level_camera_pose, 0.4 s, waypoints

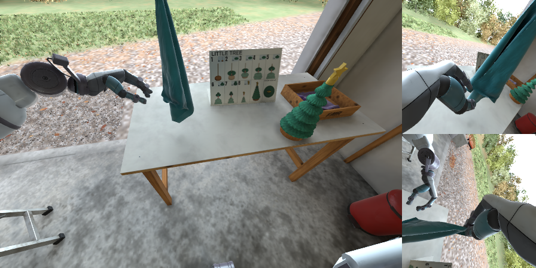R -107 1 500, 18 82 54, -94 -1 33, 0, tips 18 51 154, 30 59 154, 5 64 154. L -214 311 445, 81 58 -9, -11 0 -99, 30, tips 22 -33 153, 30 -83 155, 6 -84 154. Base. Head -10 50. Camera 565, 0 77 64, 100 0 0
R473500375518582554406499533000t500500500i500500500m500500500 L447578361581558491489500401030t500500500i500500500m500500500 B500500500 E500500

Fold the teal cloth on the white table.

R474500375t508537482i498479489m502488494 L447578361581558492490501401030t500500499
